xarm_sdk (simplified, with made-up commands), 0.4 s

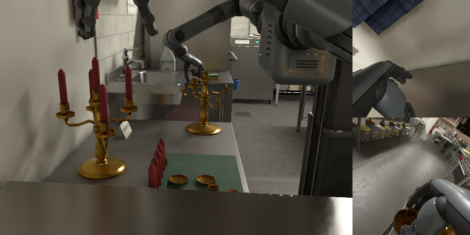R 363 -458 1004, 1 -16 -99, -100 -6 0, 35, tips 16 21 124, 26 73 125, 6 72 125, -13 40 66. L 461 489 1261, 0 0 -100, -82 -58 0, 96, tips 17 13 122, 29 -106 123, 6 -107 125, -18 -107 121. Base. Camera 321 1035 1280, 8 -95 -30, -100 -8 1
right.set_servo_cartesian([362.6, -457.5, 1004.0, 179.9, -9.0, -86.7])
right.set_gripper_position(306)
right.move_thumb(16.2, 21.3, 123.6)
right.move_index(25.9, 72.6, 125.1)
right.move_middle(5.6, 72.2, 124.5)
right.move_ring(-13.1, 40.3, 66.3)
left.set_servo_cartesian([460.9, 489.4, 1261.4, 179.9, 0.0, -54.6])
left.set_gripper_position(850)
left.move_thumb(17.0, 12.7, 121.9)
left.move_index(29.1, -106.0, 123.5)
left.move_middle(5.6, -106.9, 124.6)
left.move_ring(-18.0, -107.0, 121.0)
base.move(0.0, 0.0, 0.0)

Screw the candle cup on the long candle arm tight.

right.set_servo_cartesian([362.1, -456.2, 1003.9, 179.9, -9.0, -86.8])
right.set_gripper_position(184)
right.move_thumb(16.9, 27.8, 123.6)
right.move_index(25.5, 64.4, 124.4)
right.move_middle(5.6, 63.8, 124.6)
right.move_ring(-13.4, 40.7, 66.0)
left.set_servo_cartesian([460.8, 489.5, 1261.4, 179.9, 0.0, -54.6])
base.move(0.0, -0.1, 0.0)
